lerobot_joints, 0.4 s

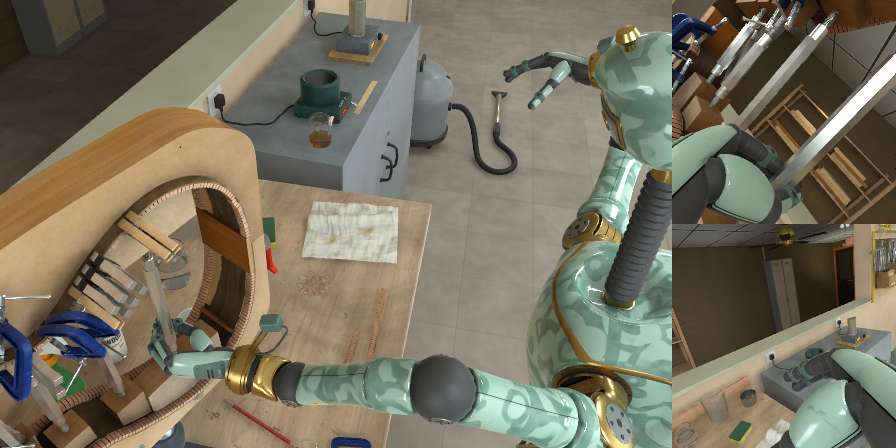R joints 37 108 -130 108 101 110 -80, 251 -327 1424, 73 38 -56, 49 -87 5, 81, tips 13 -10 103, 18 89 104, 3 90 105. L joints 129 22 15 79 -11 39 78, 646 217 1274, 81 -58 8, -58 -81 3, 0, tips 14 -39 102, 17 -46 104, 4 -44 103. Torso joints 801. Camera 246 673 1921, 24 -73 -64, -95 -32 0
{"right_j1.pos": 36.6, "right_j2.pos": 108.3, "right_j3.pos": -129.6, "right_j4.pos": 107.7, "right_j5.pos": 100.6, "right_j6.pos": 109.9, "right_j7.pos": -80.2, "right_grip.pos": 100, "right_thumb_x.pos": 12.6, "right_thumb_y.pos": -10.3, "right_thumb_z.pos": 103.3, "right_index_x.pos": 17.8, "right_index_y.pos": 89.0, "right_index_z.pos": 104.3, "right_middle_x.pos": 3.4, "right_middle_y.pos": 89.6, "right_middle_z.pos": 105.3, "left_j1.pos": 129.0, "left_j2.pos": 22.4, "left_j3.pos": 14.8, "left_j4.pos": 78.7, "left_j5.pos": -11.1, "left_j6.pos": 39.5, "left_j7.pos": 77.8, "left_grip.pos": 0, "left_thumb_x.pos": 13.6, "left_thumb_y.pos": -38.6, "left_thumb_z.pos": 101.7, "left_index_x.pos": 17.5, "left_index_y.pos": -46.0, "left_index_z.pos": 104.2, "left_middle_x.pos": 4.4, "left_middle_y.pos": -43.8, "left_middle_z.pos": 102.5, "t1.pos": 800.6}

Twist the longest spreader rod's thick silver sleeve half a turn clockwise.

{"right_j1.pos": 36.2, "right_j2.pos": 109.0, "right_j3.pos": -129.5, "right_j4.pos": 107.8, "right_j5.pos": 101.0, "right_j6.pos": 109.5, "right_j7.pos": -79.7, "right_grip.pos": 100, "right_thumb_x.pos": 12.6, "right_thumb_y.pos": -10.3, "right_thumb_z.pos": 103.3, "right_index_x.pos": 17.8, "right_index_y.pos": 89.0, "right_index_z.pos": 104.3, "right_middle_x.pos": 3.4, "right_middle_y.pos": 89.6, "right_middle_z.pos": 105.3, "left_j1.pos": 120.5, "left_j2.pos": 35.2, "left_j3.pos": 26.3, "left_j4.pos": 64.0, "left_j5.pos": -66.4, "left_j6.pos": 29.9, "left_j7.pos": 113.2, "left_grip.pos": 0, "left_thumb_x.pos": 17.2, "left_thumb_y.pos": -61.9, "left_thumb_z.pos": 87.6, "left_index_x.pos": 16.2, "left_index_y.pos": -25.8, "left_index_z.pos": 93.7, "left_middle_x.pos": 4.3, "left_middle_y.pos": -39.1, "left_middle_z.pos": 99.8, "t1.pos": 800.3}
